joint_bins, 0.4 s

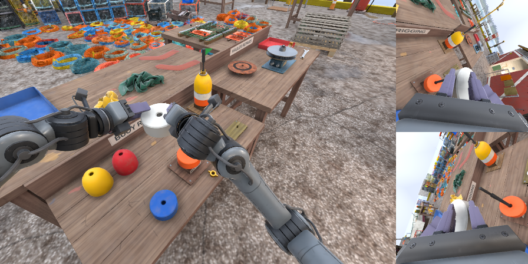R joints 46 10 -29 111 -15 -85 -88, 650 -73 1111, 92 8 -38, -23 -69 -69, 33. L joints 85 37 -70 92 -39 -9 -42, 689 30 1111, 64 -66 -38, -28 -67 69, 33. Torso joints 313. Base. Head -16 46. Camera 237 -22 1447, 67 -19 -72, -28 -96 0

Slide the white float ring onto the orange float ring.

124 115 180 105 110 148 94 86 141 77 119 64 133 137 117 86 124 128 128 128 128 128
